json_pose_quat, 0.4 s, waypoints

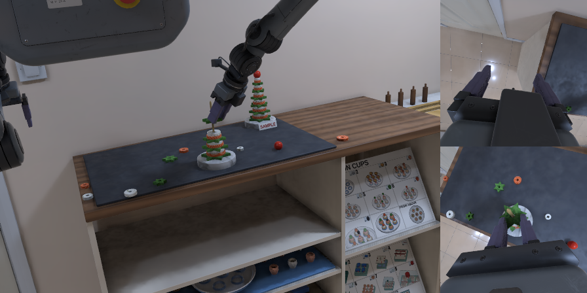R 354 -342 162, 50 29 -82, 50 -86 0, 30. L 511 227 210, 29 0 -96, 0 -100 0, 94. Base. Camera -824 73 513, 89 -31 -34, -36 -93 -10
{"right": {"position": [0.354, -0.342, 0.162], "rotation": [0.079, -0.920, -0.249, -0.290], "gripper": 0.030}, "left": {"position": [0.511, 0.227, 0.210], "rotation": [0.000, 0.989, 0.001, 0.149], "gripper": 0.094}, "base": [0.000, 0.000, 0.000]}

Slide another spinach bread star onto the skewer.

{"right": {"position": [0.353, -0.342, 0.130], "rotation": [0.078, -0.921, -0.249, -0.291], "gripper": 0.045}}
